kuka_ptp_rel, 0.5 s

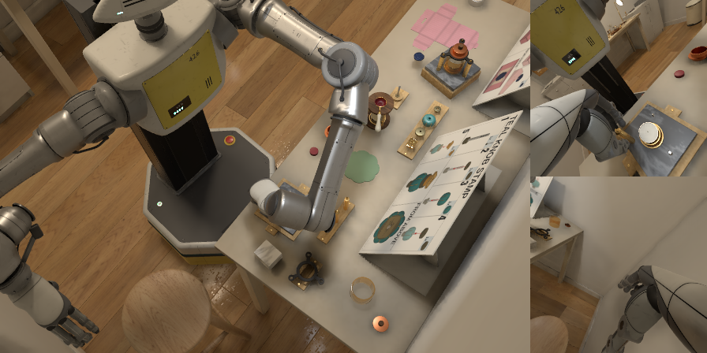R joints -29 78 62 131 90 -88 24, 384 -554 243, 0 0 -100, 100 0 0, 104, tips 9 -10 133, 25 112 135, 7 113 135, -11 113 131. L joints 100 22 -103 77 -40 87 50, 465 -55 70, 1 1 -100, 98 -17 1, 22, tips 15 -31 134, 25 -69 136, 7 -70 135, -11 -43 71. Torso joints 606. Base. Camera 888 -371 1301, -36 26 -89, 71 70 -8

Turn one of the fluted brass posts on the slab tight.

R: PTP_REL {A1 -0.02, A2 -0.09, A3 -0.01, A4 -0.10, A5 0.00, A6 0.02, A7 -0.16}
L: PTP_REL {A1 -0.88, A2 15.51, A3 -3.08, A4 19.46, A5 3.63, A6 -39.87, A7 45.63}
L: GRIP(3.1)
L: SET_thumb({thumb_x 1.7, thumb_y -8.7, thumb_z 1.1})
L: SET_index({index_x 0.0, index_y 10.0, index_z 0.1})
L: SET_middle({middle_x 0.0, middle_y 9.4, middle_z 0.0})
